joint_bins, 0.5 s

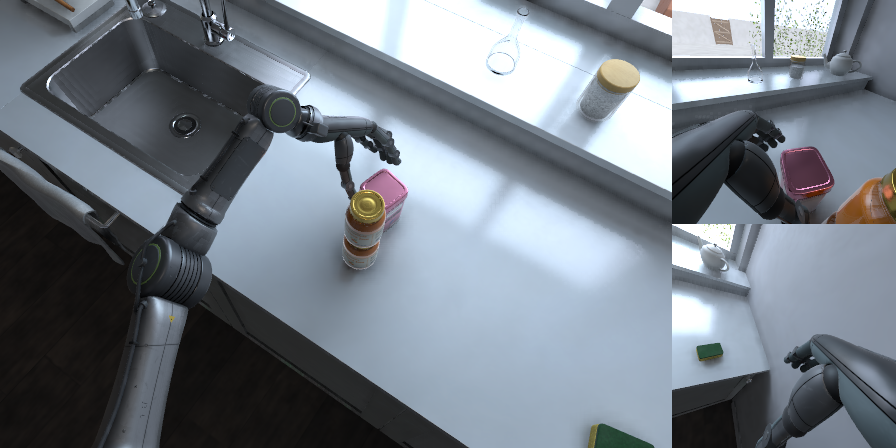R joints 115 7 42 12 -116 26, 727 30 393, 0 0 -100, 100 0 0, 114, tips 18 -13 147, 25 124 148, 5 125 149, -15 125 145, -33 123 122. L joints 36 87 43 99 -76 9, 592 838 121, 33 -52 -79, -84 -54 1, 102, tips 18 4 148, 25 -115 149, 5 -116 149, -15 -117 145, -33 -115 126. Torso joints 529. Camera 398 343 923, 11 45 -89, 98 -20 2

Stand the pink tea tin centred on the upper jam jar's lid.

128 128 129 128 128 128 255 128 128 128 128 128 128 128 128 128 128 128 128 128 128 128 131 119 123 131 121 109 228 128 128 128 128 128 128 128 128 128 128 128 128 128 128 128 128
